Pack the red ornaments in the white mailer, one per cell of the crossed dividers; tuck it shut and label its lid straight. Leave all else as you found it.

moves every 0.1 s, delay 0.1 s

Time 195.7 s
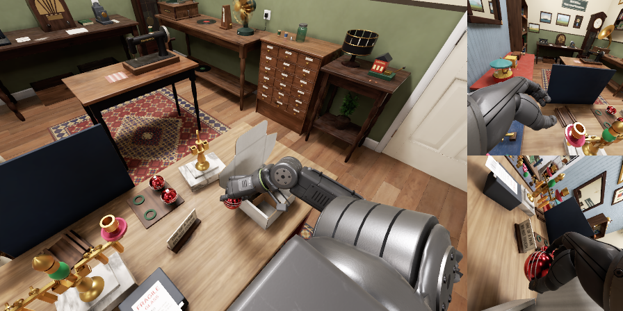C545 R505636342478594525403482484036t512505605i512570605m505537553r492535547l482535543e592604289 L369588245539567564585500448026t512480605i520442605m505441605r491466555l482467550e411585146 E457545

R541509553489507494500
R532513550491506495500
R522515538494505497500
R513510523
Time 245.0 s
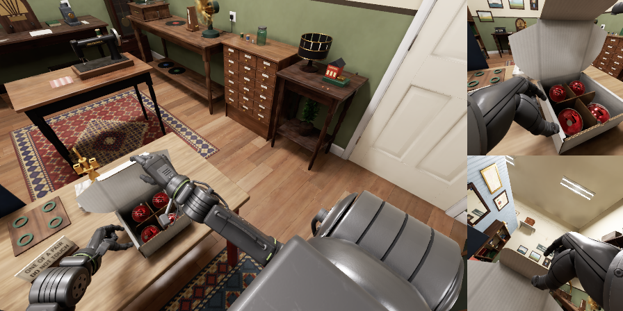C545 R439604342419541542472410533028t512512604i513567605m505537562r491534555l482533549e543630283 L422647315546577545570500429033t511492605i512431605m505463562r491466555l482467550e424622204 E457545

R523490516477497492500 L481472495502497499500t502497500i500501500
R520492523476497493500 L477471495503496498500
R517496529476497493500 L474471495503495498500e483490496
R515499534476497493500 L472472494503495498500
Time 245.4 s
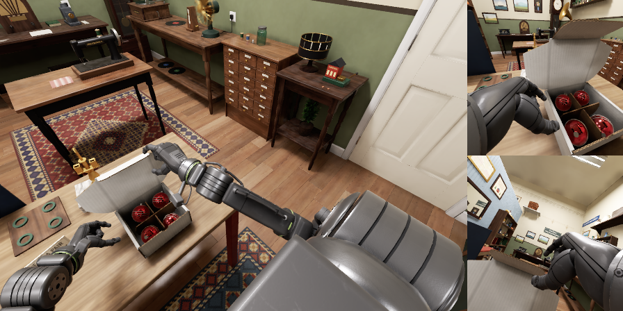C545 R447601348422558524462427557028t512512604i513567605m505537562r491534555l482533550e557620303 L415637314545574549573501432029t513489605i512432605m505463562r491466555l482467550e419620202 E457545

R512504538477497492500 L471473495503494498500
R509507541477497492500 L470473496503494498500
R506510541477497493500 L470474498503494498500
R504512540476497493500 L470473501503495498500
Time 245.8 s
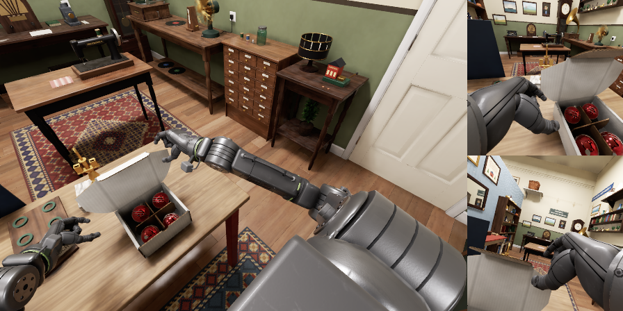C545 R450604360427569504454448572028t512512604i513567605m505537562r491534555l482533550e561607319 L405628313543572554577501437029t513489605i512433605m505463562r491466555l482467550e414616201 E457545

R503513538476497493500 L472473505502495498500
R502513536476497493500 L474472509501496498500
R501513533477497493500 L477473514
R500513531477497493500 L480476519500498499500
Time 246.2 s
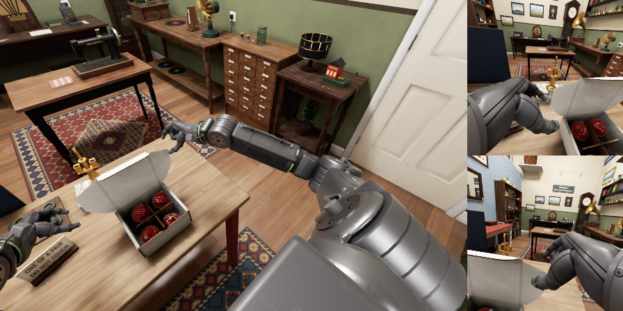C545 R450608372433572482448472581028t512512604i513567605m505537562r491534555l482533550e559596330 L396618315542570558580500440029t513489605i512433605m505463562r491466555l482467550e410613205 E457545

R499512527477497493500 L483480520
R498510523479497494500 L487485519
R498507516483497495500 L492490513
L496494507
